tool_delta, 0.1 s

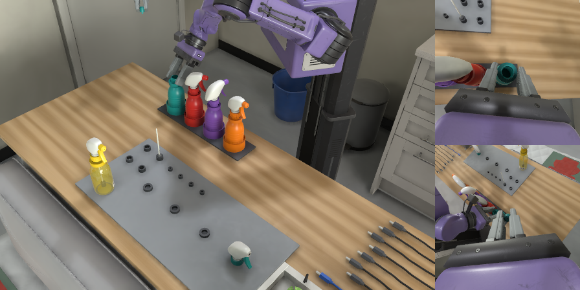R -235 597 1310, 9 71 -70, -100 4 -8, 14. L -136 809 1230, -49 79 -37, -61 0 80, 42. Base. Camera 945, 0 67 74, 100 0 0

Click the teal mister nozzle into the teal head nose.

R500500500500500500486 L499499501500500500516 B500500500
